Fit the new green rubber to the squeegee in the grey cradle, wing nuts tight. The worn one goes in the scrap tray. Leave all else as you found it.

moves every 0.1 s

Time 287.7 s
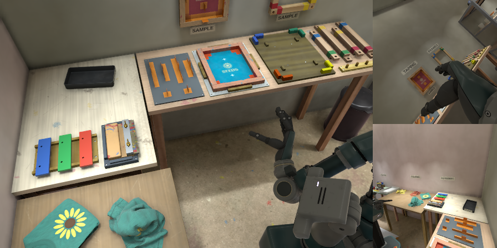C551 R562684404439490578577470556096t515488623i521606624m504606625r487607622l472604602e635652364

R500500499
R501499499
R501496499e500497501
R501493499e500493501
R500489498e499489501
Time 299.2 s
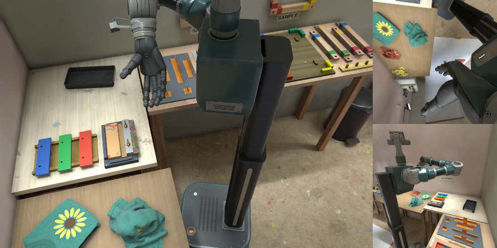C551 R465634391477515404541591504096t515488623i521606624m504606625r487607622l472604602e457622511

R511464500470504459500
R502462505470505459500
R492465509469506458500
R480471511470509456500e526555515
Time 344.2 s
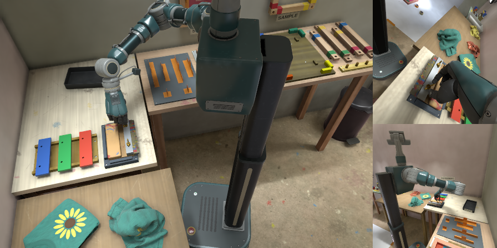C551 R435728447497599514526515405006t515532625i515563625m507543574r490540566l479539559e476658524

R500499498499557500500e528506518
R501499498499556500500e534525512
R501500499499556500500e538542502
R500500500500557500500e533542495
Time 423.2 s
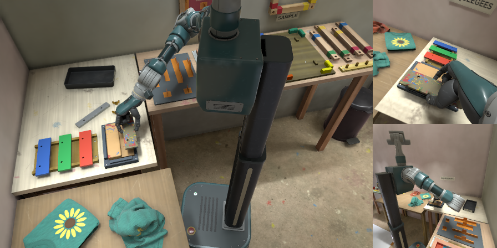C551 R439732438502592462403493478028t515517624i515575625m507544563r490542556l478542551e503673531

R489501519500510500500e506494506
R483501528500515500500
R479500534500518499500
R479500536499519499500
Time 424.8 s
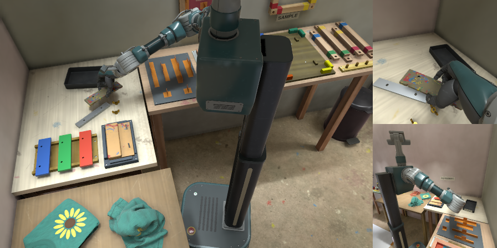C551 R403734496470592475431497573028t515517624i514575625m507545563r490543556l478542551e505673532

R477500536500519500500
R477500535500520500500
R477500535500520499500e481503490
R477500535500519499500
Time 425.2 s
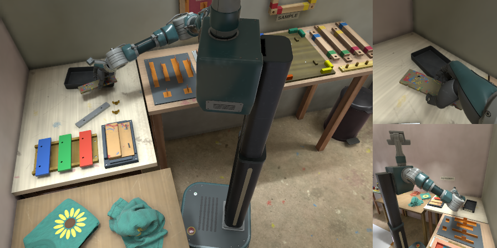C551 R393734511465592483454499589028t515517624i514575625m507545563r490543556l478542551e499675529

R477499535500519499500
R478500535500520500500
R477499535500520500500
R478500534500519499500
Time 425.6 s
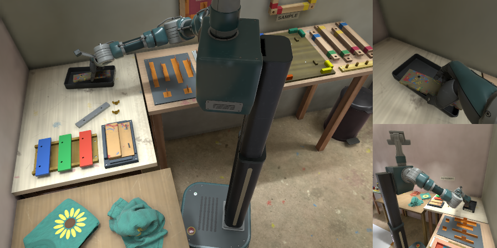C551 R384734527463593493480500598028t515517624i514575625m507545563r490543556l478542551e489677523

R481500529500516499500
R486500521500512500500
R492499513500508500500
hold
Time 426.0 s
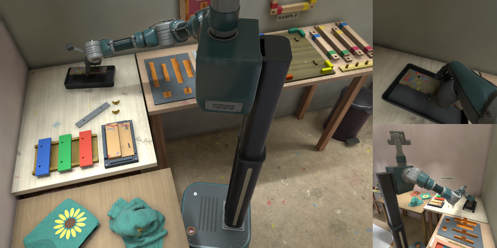C551 R378735535463593498495501600028t515517624i514575625m507545563r490543556l478542551e481676517

hold
R501498499
hold
R501503499t500518496i503483496
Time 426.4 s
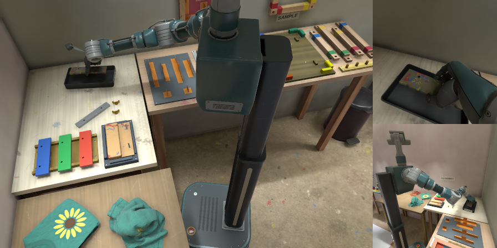C551 R378735535463593498495500600028t515517624i514575625m507545563r490543556l478542551e480676516

R502512498
R502519498
R502521498e496504493
R502517499
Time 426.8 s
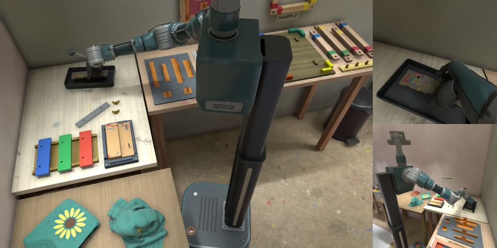C551 R379742535463593498495500600028t514517624i516575625m507545563r490543556l478542551e480678514

R502512499501499501500
R501509499
R502508499t502518497
R501505499
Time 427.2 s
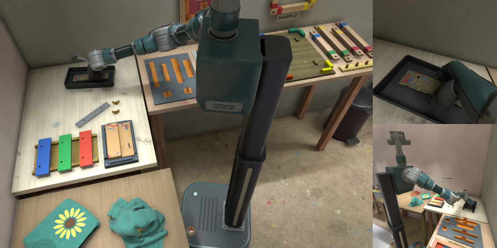C551 R379746535462593498494500600028t514517624i516575625m507545563r490543556l478542551e479679513

R501503498
hold
hold
Rt501509499i500491499
Rt499500500i500500501
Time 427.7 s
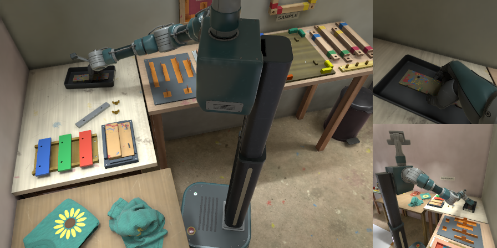C551 R379746535462592498494500600028t514517624i515575625m507545563r490543556l478542551e479679513

Rt500499500i500501500
Rt500498500i501501500
Rt500498500i500502500
Rt500497500i500502500
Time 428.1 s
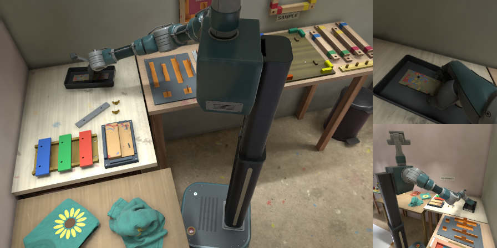C551 R379746535462592498494500600031t514516624i516578626m507545563r490543556l478542551e479679512

Rt500496500i500502500
Ri500503500
Rt499496500
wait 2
Rt499497500i500502499
hold
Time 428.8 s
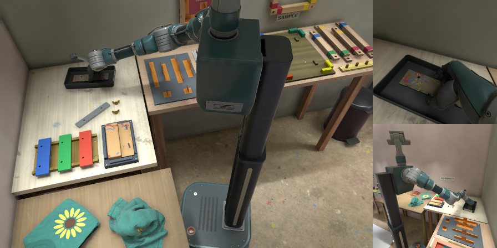C551 R379747535462592498494500600035t515513624i516580625m507545563r490543556l478542551e479679512

hold
R502491498i500499500
R502479498i500498501
R501462497t500500501i500499501m500499503r500499502l500499501
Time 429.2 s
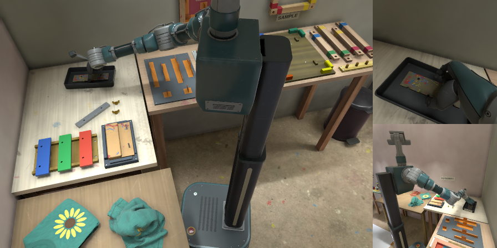C551 R379742535462593498494500600037t514511624i516580625m507545563r490543556l478542551e480679514

R501453493500498500500t501502500m500499506r500498506l501497503
R500457480500491500500i499500500r500498506l501498505e506487516
R501470467501485500500t501502500m500500506r500498504e507490513
R501486458501481500500m500500505r500500504l500500502
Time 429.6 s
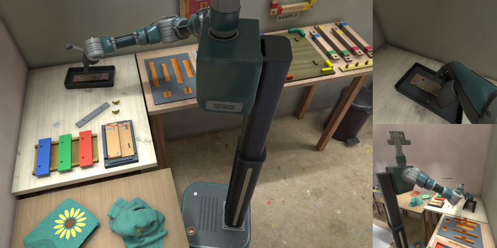C551 R379727526463593494480499598034t515513624i515580625m507544570r490540562l479539556e483674520

R500496456500480501500m500499505r500500504l500500502
R500502455500480501500
R500502455501480501500r500500502l500500502
R500502454501480501500e501502499
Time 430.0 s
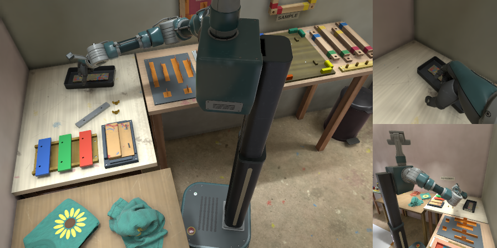C551 R378727508465592484454498589033t515513624i515580625m507543574r490540566l478539558e485676521

R500502455500480501500l501500502e499501499
R500502455500480501500e498501498
R500501455500480501500e497502496
R500501455501480501500e495501495
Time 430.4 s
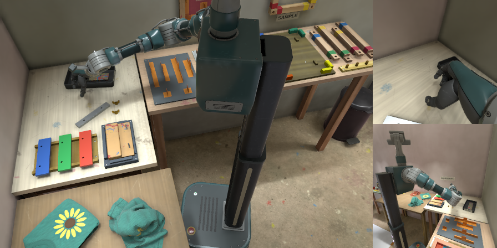C551 R378729491469592476434497575033t515513624i515580625m507543574r490540566l479539559e484676520

R499501455501480501500
R499502455500480501500
R500502455500480501500
R500502455500480501500
